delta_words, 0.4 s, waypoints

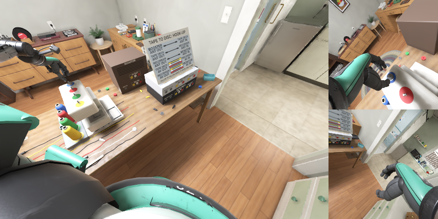R 475 99 62, 5 99 13, 33 -14 93, 44, tips 16 17 125, 24 76 125, 6 76 125, -10 40 66, -21 39 59. L -576 354 547, -1 100 3, 34 3 -94, 35, tips 15 -21 125, 24 -71 125, 6 -72 125, -10 -40 65, -22 -39 59. Base. Head 20 48. Camera 644, -1 77 64, 100 2 0

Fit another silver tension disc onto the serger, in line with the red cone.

R right 0 open 1t500500500i500500500m500500500r500500499l500500500 L right 1 away 1 tipaway 0 close 1t500499500i500500500m500500500r500500500l501501499 B500500500
